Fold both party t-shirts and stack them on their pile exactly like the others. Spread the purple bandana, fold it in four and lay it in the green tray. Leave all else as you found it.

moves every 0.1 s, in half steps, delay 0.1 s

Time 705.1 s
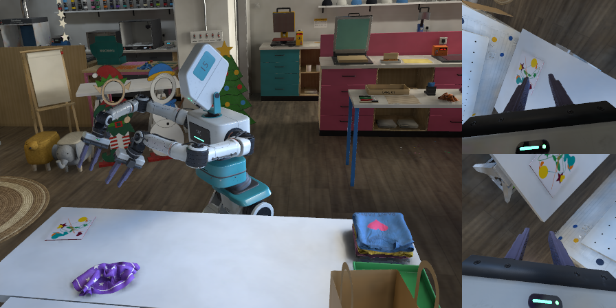C521 R311702730460587471430450449048e370642823 L360701683439580498569553549048e461655644

B518501582
B518501582
B518502581
B517502578
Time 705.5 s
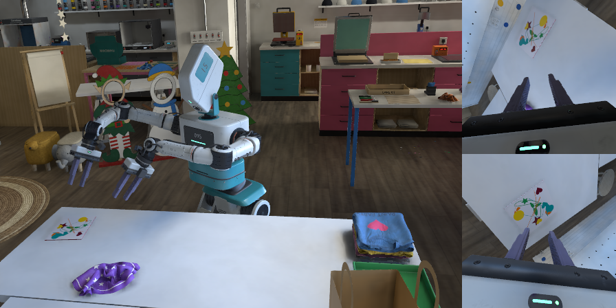C521 R318702681468587462445450433048e352642787 L378701648442580483554553565048e486655637

B517501576
B516501573
B516501569
L500500500 B515501565
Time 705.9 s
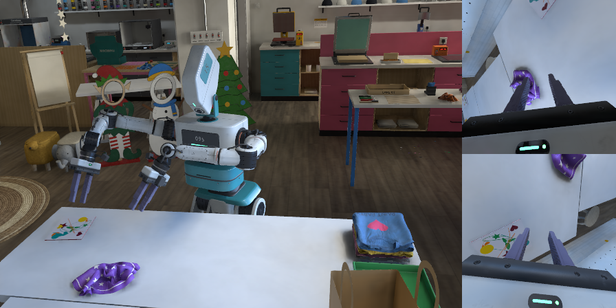C521 R336702640478587456462450422048e344642749 L402701621447580470537553576048e510655635

B514501561
R499500502 B512500557
B511500552
L499500502 B510500546
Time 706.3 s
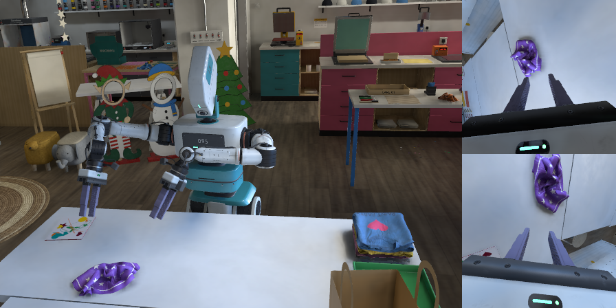C521 R356702611486587452477450416048e344642718 L425701605454580461523553582048e528655638

R499498502 B509501539
B508501533
B506500527
R499500502 B504500520
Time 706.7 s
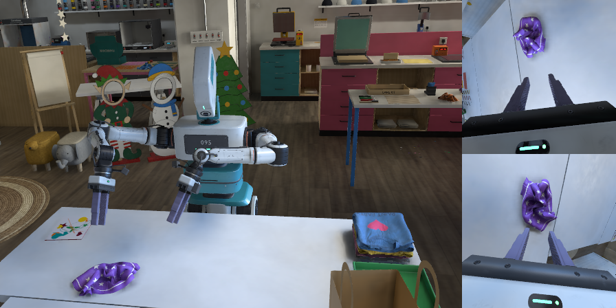C521 R372701594492587451487450414048e348642699 L440701596459580456513553584048e540655642

L497498500 B503500513
R499500502 L497498500 B502500507
hold
hold
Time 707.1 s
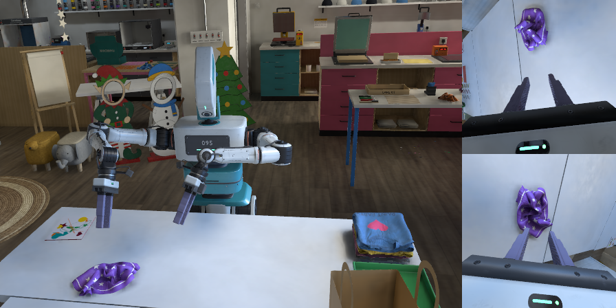C521 R377701590494587450490450414048e349642692 L445701594460580454510553584048e544655644

hold
hold
R503502500 L502500501
R509512502503500500500 L510498503500502503500
R519524502507500498500 L523496506501504506500
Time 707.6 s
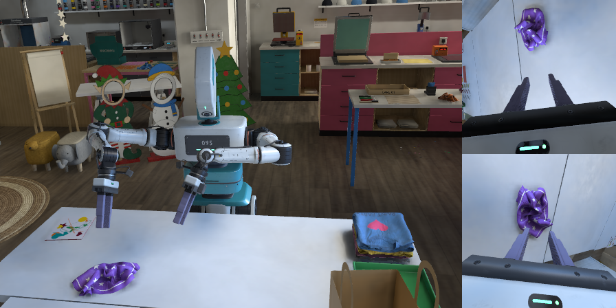C521 R377702590494587450490450414048e349643692 L445701594460580454510553584048e544655644

R532538502512500497500 L540498511501508511500
R542548502517500495500 L552496515503512515500
R548558504521502493500 L565494518504514518500
R546562506523502493500 L571494520502516520503
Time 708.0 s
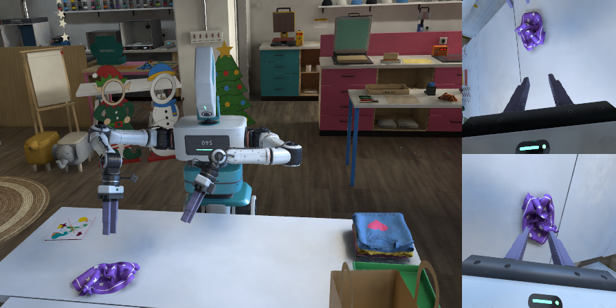C521 R383710591496591458488458410048e353644686 L453700596452577458511553584048e557658647

R543558503522500494500 L575494521502516520500
R536550500521500493500e538516461 L575494521502516520500
R527544498515502494500e532514469 L575496518504514518500
R522540497510500497500 L576496516504512518500
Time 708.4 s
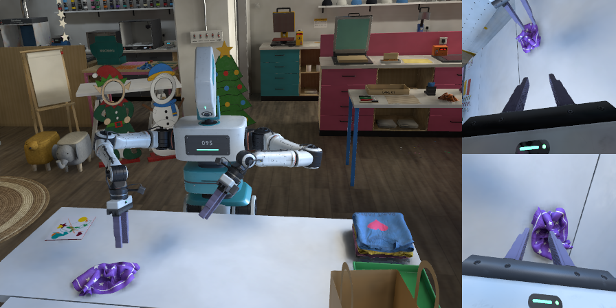C521 R392722591501597474486475404048e361648677 L470699601436569466513554583051e578666658

R521538496508500499500 L576496519504512518500
R518532494507500501500 L578498518504512518500e550512562
R512526494506500499500 L571498513504512518500
R507520495506500499500 L561498512503510515500
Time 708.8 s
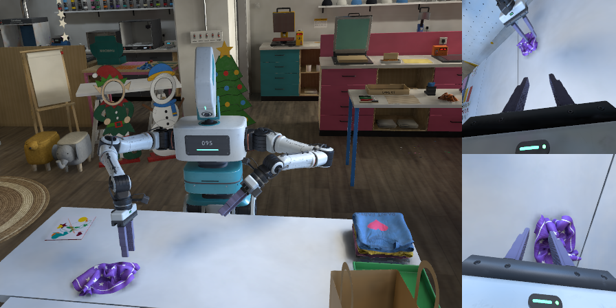C521 R397730590502598482485482403048e367652671 L487698604424560474513553584051e592670673

R502514497506500499500 L548498510501508511500
R501508498 L535498507501506508500
R500504497 L518500504
R498500499500500500500
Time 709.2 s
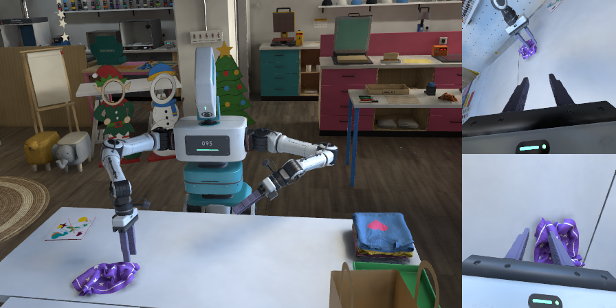C521 R398734589503599485485486402048e370655669 L498698607417552479513553584051e597672681

hold
R500500500
hold
R502504497
R505508494
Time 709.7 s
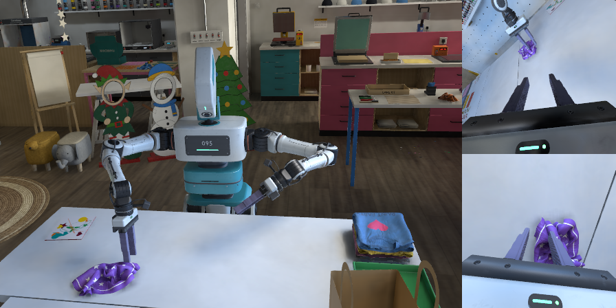C521 R398734589503599485485486402048e370655669 L499698606417552480513553584051e598672681

R506518492
R506526492
R504530495
R501528498
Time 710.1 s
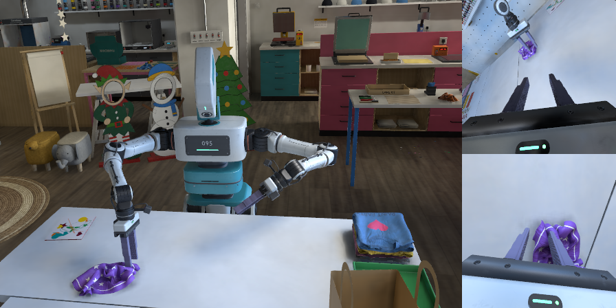C521 R399739588503599486485486402048e372658667 L499698606417552480513553584051e598672681

R500522500
R500514500e504502495
R500508500e502494501
Re500498500
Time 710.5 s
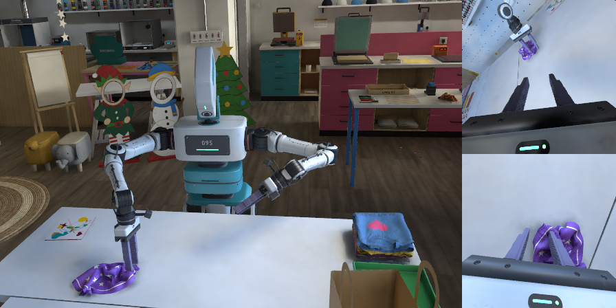C521 R399743587503599485485486402048e373660666 L499697606417552480513553584051e598672681

L500500500
R500498500500500500482
hold
hold
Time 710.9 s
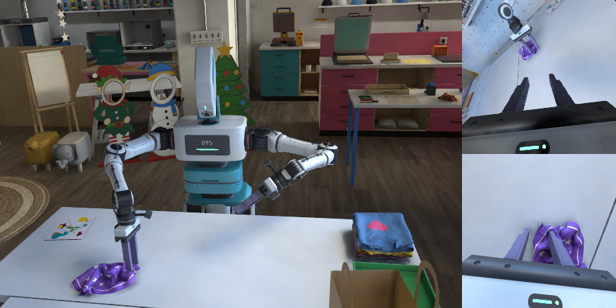C521 R399743588503599485485486402048e373659666 L499698607417552480513553584051e598672681

hold
hold
hold
R500500500500500500490
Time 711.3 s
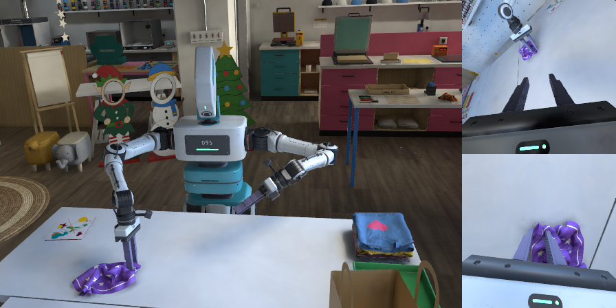C521 R399743588503599485485486402030e373659666 L499698607417552480513553584051e598672681

R500500500500500500490
R500500500500500500494
hold
hold
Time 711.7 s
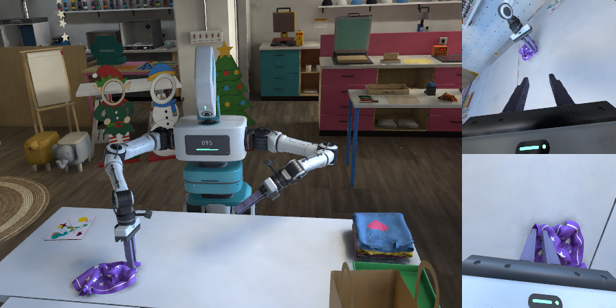C521 R399743588503599485485486402014e373659666 L499698607417552480513553584051e598672681

hold
R500500500500500500493
R500500500500500500493
R500500500500500500495
R500500500500500500495
R500500500500500500495
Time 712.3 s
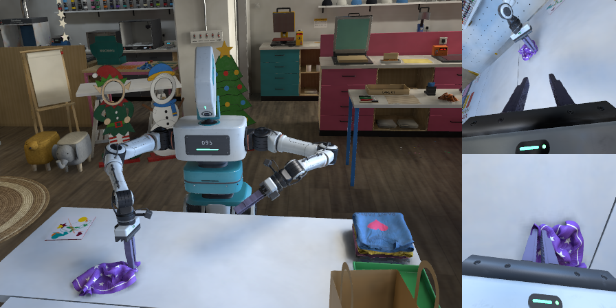C521 R399743588503599485485486402009e372659666 L499698607417552480513553584051e598672681

hold
hold
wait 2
R500488500
R499474502498500499500
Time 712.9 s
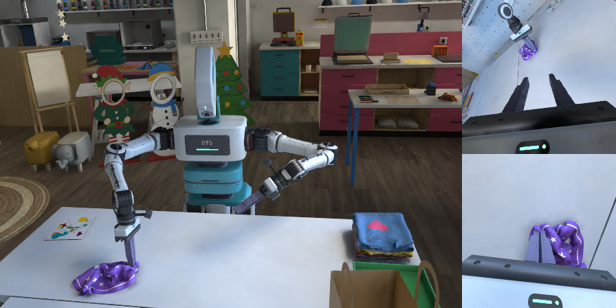C521 R399743588503599485485486402003e372659666 L499698607417552480513553584051e598672681

R500456503497500498500
R501444506496500499500
R502434507496500499500
R502428507494500498500e484462518
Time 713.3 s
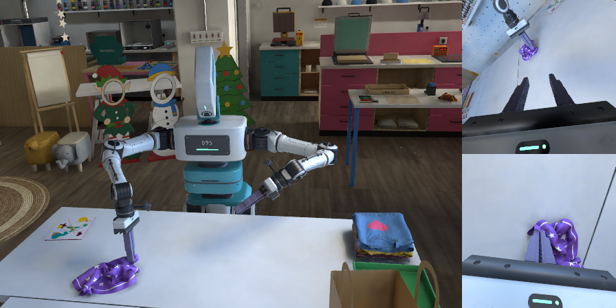C521 R399734588504598483485484402003e370655669 L499698607417552480513553584051e598672681

R504426508494500498500e485460519
R504426508494498498500e486466517
R507424508494498498500e487466520
R505426509492500497500e484468523
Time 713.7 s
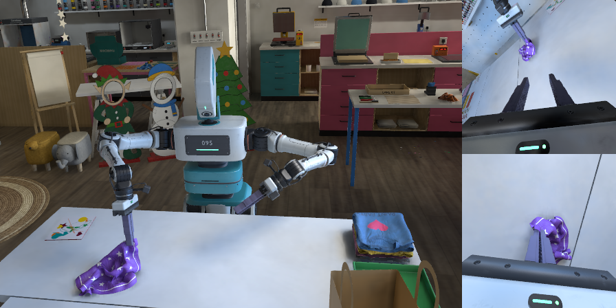C521 R400717590505597478485479403003e366647673 L499698607417552480513553584051e598672681

R510426510490498497500e484470523
R513426510490498497500e487470523
R517426508490498497500e491470521
R518428509488498499500e492474519
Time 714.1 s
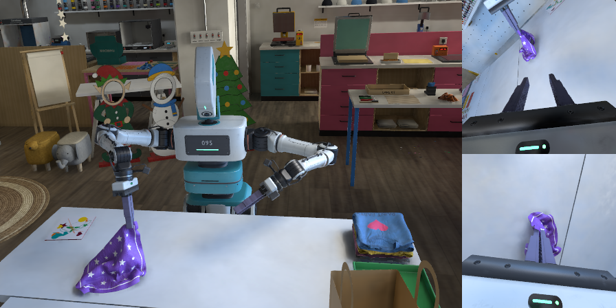C521 R402701592507595471486472405003e363640678 L499698607417552480513553584051e598672681

R520428510488498499500e495474519
R520428510490500497500e498472519
R523428510490498497500e499474517
R524430511490498497500e500474516
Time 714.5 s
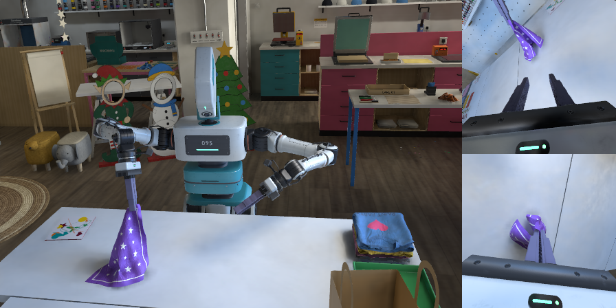C521 R406685594509592463486464408003e362634683 L499698607417552480513553584051e598672681

R524430511490498497500
R524430511488498499500
R524430511488498499500
R526430513490498497500
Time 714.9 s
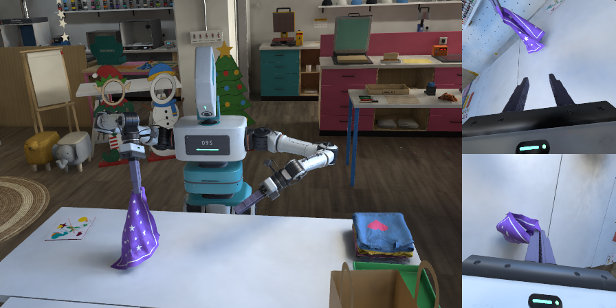C521 R412669597511589455487457411003e362628686 L499698607417552480513553584051e598672681

R525430514490498497500e508472516
R525428514487498497500e508470519
R528430517487498497500e508476516
R528430517487496497500e507478513
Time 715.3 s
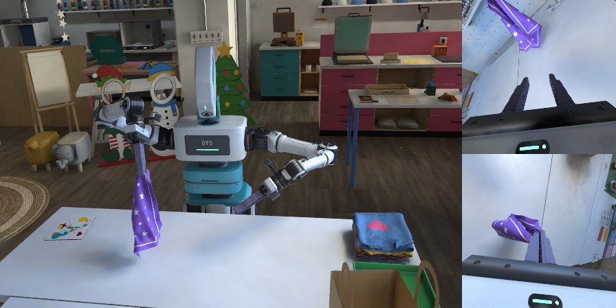C521 R417653599513584447487449415003e363622689 L499698607417552480513553584051e598672681

R528430517487496497500e509476515
R528432517487496497500e510476513
R529432518487496497500e512478514
R529432518487496497500
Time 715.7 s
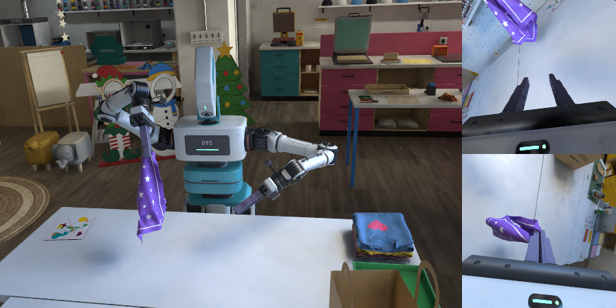C521 R424638603516578440489441420003e365617693 L499698607417552480513553584051e598672681

R530432521487498497500
R531432522488498496500
R532434520487496497500
R532436520487496497500e519474515
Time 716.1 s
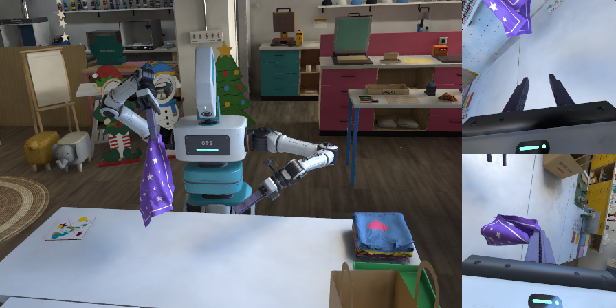C521 R430622608520571433489434426003e369613695 L499698607417552480513553584051e598672681

R530440521488496499500e518474516
R526446518490496497500
R522460514491498498500
R515472510494500498500
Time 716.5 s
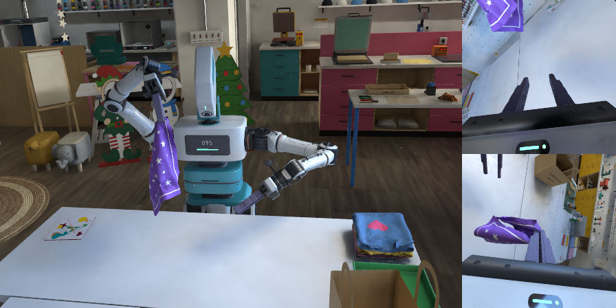C521 R437609612523565427490427432003e372608698 L499698607417552480513553584051e598672681

R509484505
hold
hold
hold
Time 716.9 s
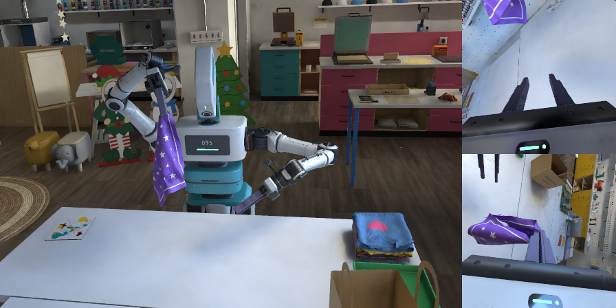C521 R439605613523563426489426434003e374606699 L499698607417552480513553584051e598672681

hold
hold
hold
hold
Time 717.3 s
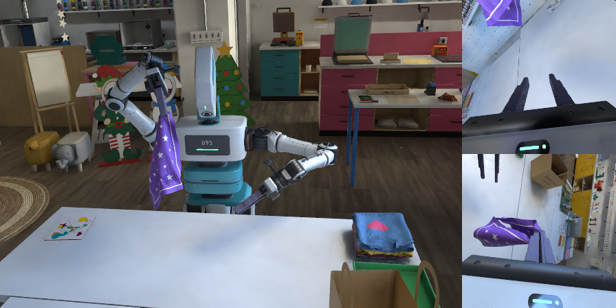C521 R439605613523563426489426434003e374607699 L499698607417552480513553584051e598672681

hold
hold
hold
hold
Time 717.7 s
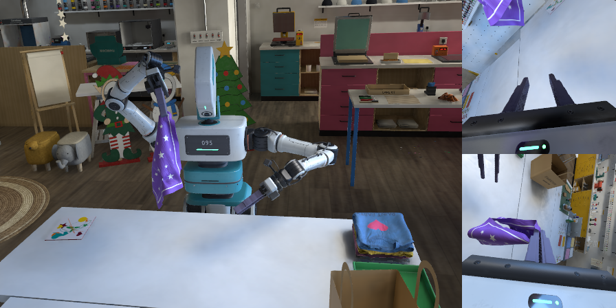C521 R439605613523563426489426434003e374607699 L499698607417552480513553584051e598672681

hold
hold
hold
hold
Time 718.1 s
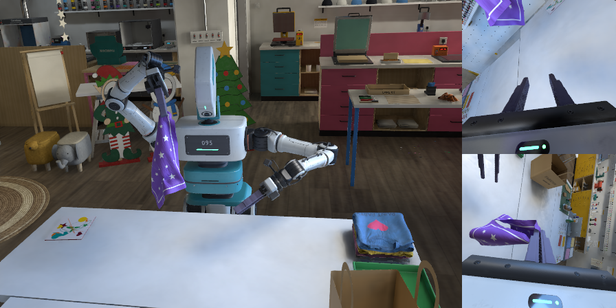C521 R439605613523563426489426434003e374607699 L499698607417552480513553584051e598672681

hold
hold
hold
hold
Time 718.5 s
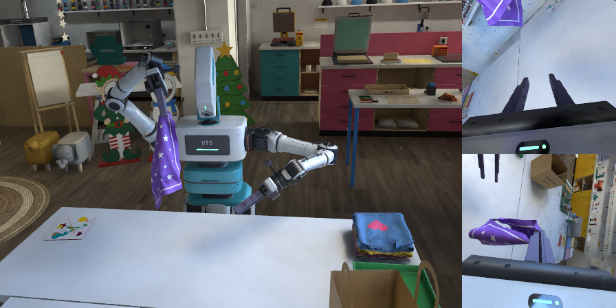C521 R439605613523563426489426434003e374607699 L499698607417552480513553584051e598672681

hold
hold
hold
hold
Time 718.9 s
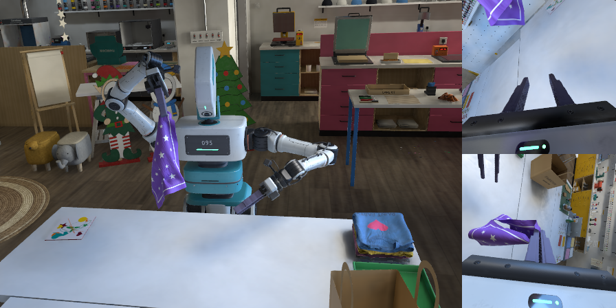C521 R439605613523563426489426434003e374607699 L499698607417552480513553584051e598672681

hold
hold
hold
hold
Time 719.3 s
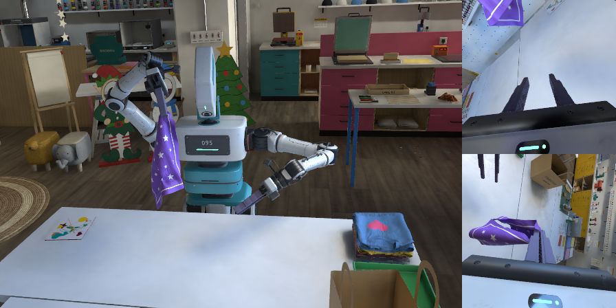C521 R439605613523563426489426434003e374607699 L499698607417552480513553584051e598672681

hold
hold
hold
hold
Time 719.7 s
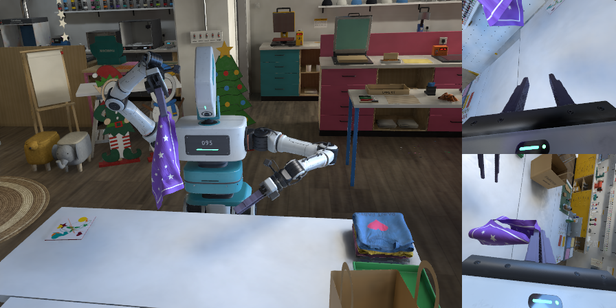C521 R439605613523563426489426434003e374607699 L499698607417552480513553584051e598672681

hold
hold
hold
R497502498 L494498501500498503500
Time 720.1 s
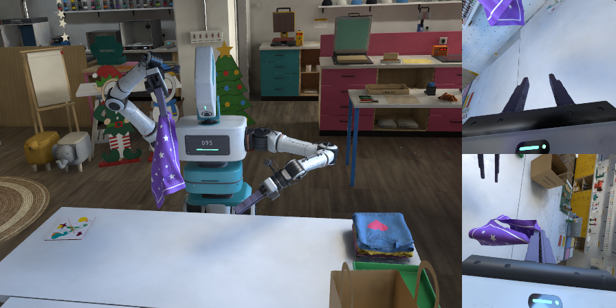C521 R439605613523563426489426434003e374607699 L499698607417552480513553584051e598672681

R495506493 L486496502503496505500
R493510489502500501500 L478494503507492508500
R491512485 L472492503507490508500
R490514484503500500500 L468490505508488509500
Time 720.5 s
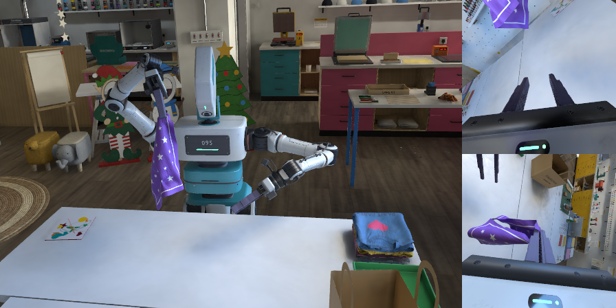C521 R438607612523564426490426433003e373607698 L495697607416549478507550586051e598672681

R488516483 L465490506511486511500
R489516481 L464490504510484513500
R489516481503500500500 L464490504509484512500
R488514483 L464490504509486512500
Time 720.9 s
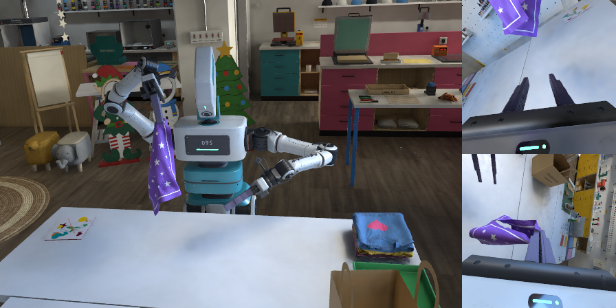C521 R436610608523565427490427432003e372609696 L487695608415544471493544590051e597672681

R486516482 L464490504510486513503
R488516480501500498500 L465490506511486511500
R489516481503500500500e500504497 L465488506511486511500
R489516481 L464490504510486513500e491490485
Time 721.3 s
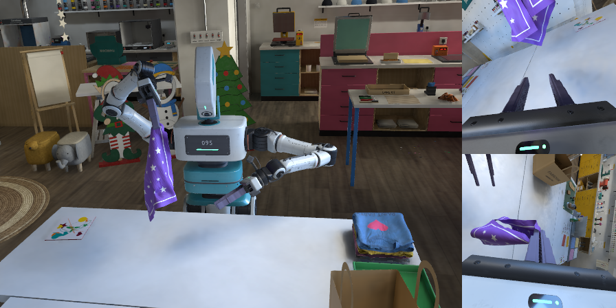C521 R433614603524566429489429431003e371612694 L479692609415539465479535591054e596672679

R490514484502500501500 L465490503509486512500e492484484
R486516482503500500500e497510490 L465490503510484510500e489488481
R488514480 L465490506511484511500
R489514481501500498500 L465490506510486513500
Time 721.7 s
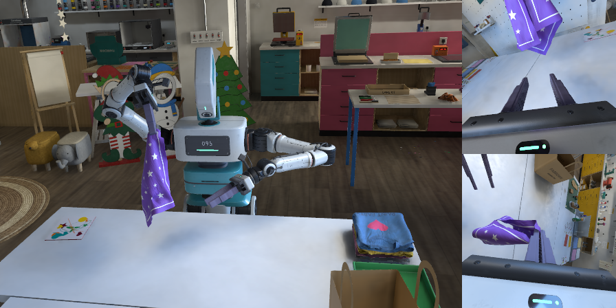C521 R430617599524567430489430429003e371613693 L471690610416535458466526590054e594670675

R488518483503500500500 L465492506510486513500
R489516481 L465490503510486513500
R489514481503500500500 L465488503511484511500
R488514483 L465488503511484511500
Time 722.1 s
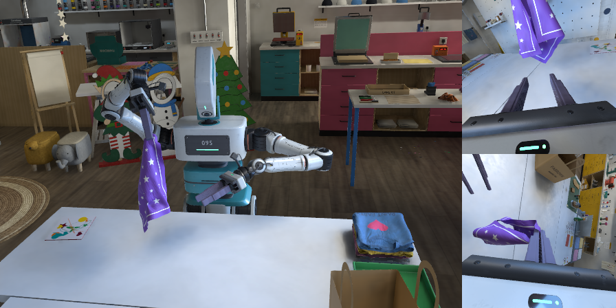C521 R428621595524568431489431428003e370615691 L463688612417530452455515588054e590673670

R488516483 L468490503510486513503
R490514484 L469492504509486512500
R491512485503500500500 L472492503507488511500
R493508489 L478494503507490508500
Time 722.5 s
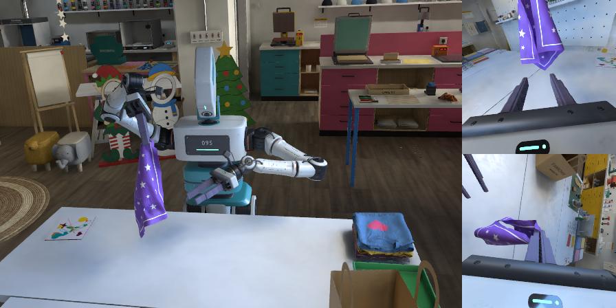C521 R425624592524569432489432427003e370617689 L456686612421527445444505583057e583681664

R496506492 L486496502505492507500
hold
L497500500
R500500500
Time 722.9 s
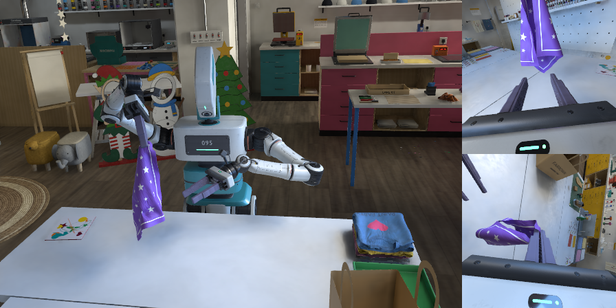C521 R424625590524570433489433427003e370618688 L453685613422526443441500581057e578685662

hold
hold
hold
hold
hold
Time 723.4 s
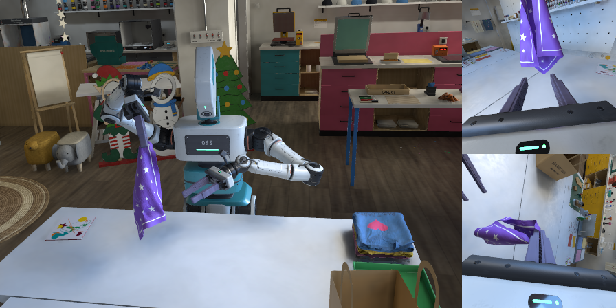C521 R424625590524570432489433427003e370618688 L453685613422526443441500581057e578685662

hold
hold
hold
hold
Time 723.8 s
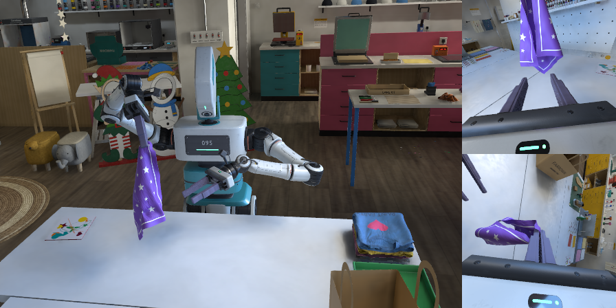C521 R424625590524570432489433427003e370618688 L453685613422526443441500581057e578685662

hold
hold
hold
hold
hold
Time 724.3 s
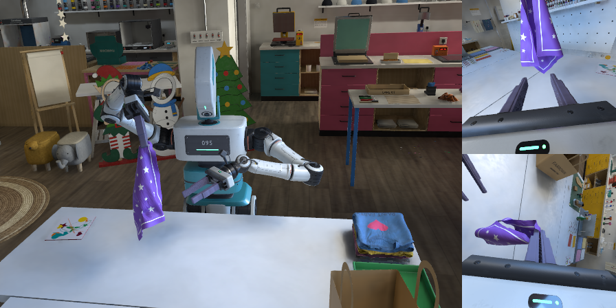C521 R424625590524570432489433427003e370618688 L453685613422526443441500581057e578685662

hold
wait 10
R500500500500504500500 L498500499
R500500500500506500500 L497502498499498502500
R501500498500510500500 L495502496498494503500
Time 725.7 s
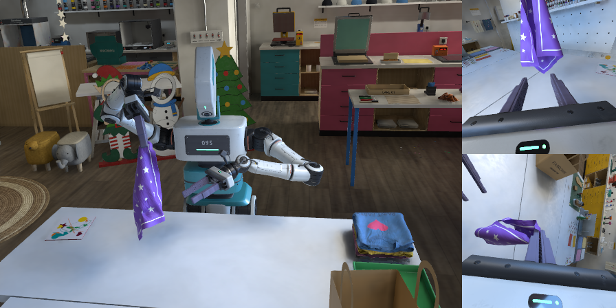C521 R424625590524570432488433427003e370618688 L453685613422526443441500581057e578685661

R501500498500512500500 L494502495496492502497
R500500500500514500500 L492502494495492503500e485516493
R498500499500516500500e514484508 L491502493496492505500
R500500500500518500500 L489502494496492505500
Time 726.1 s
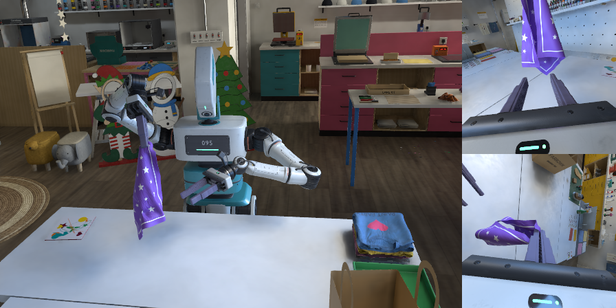C521 R424625590518570430482433428003e372616688 L452685611425522438437501577054e575689661

R500498500500518500500 L491502493495492503500
R498500499500518500500 L491504493495492503500
R500500497500516500500 L491504493495492503500
R500500500500516500500 L491502495493492505497
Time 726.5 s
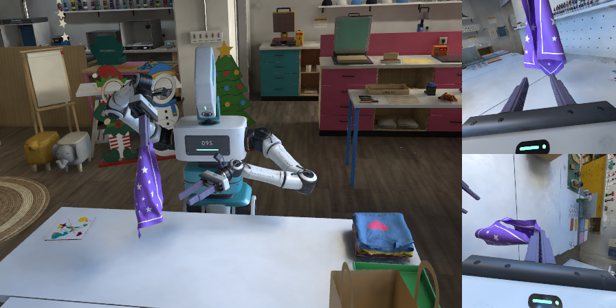C521 R424625590508570429472433431003e375613689 L450686610428518433432502573054e570694659

R500500500500516500500 L492502494493490505500
R500500500500518500500 L491502493496492505500
R500500500500518500500 L491502493496492505500
R502500501500516500500 L491504495495492503500
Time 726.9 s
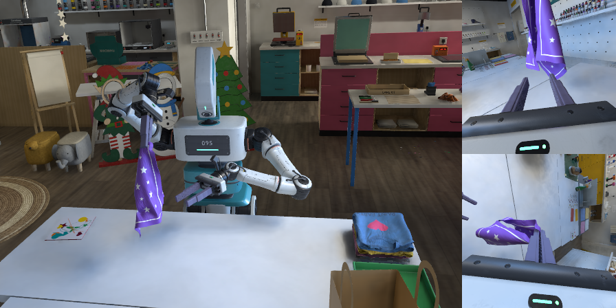C521 R424625590499570428463433435003e379611689 L447686609432513428427502569051e565700659

R500498500500516500500 L491504495495492503500
R498498499500516500500 L491502493495492503500
R500500500500518500500 L492502494495490503497
R502502501500518500500 L491504495496492505500
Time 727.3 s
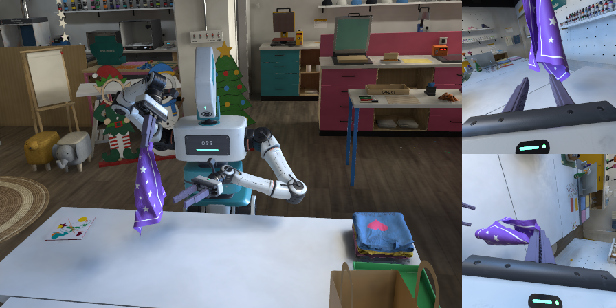C521 R424625590490570429455433441003e384609688 L445687607436508423423502564051e560705660

R502500501499516502500 L492504494495492506500
R499500502499516502500 L491502493493492505500
R500500500500516500500 L489502494495492503500
R500500500501518498500e531490499 L492502494496492505500
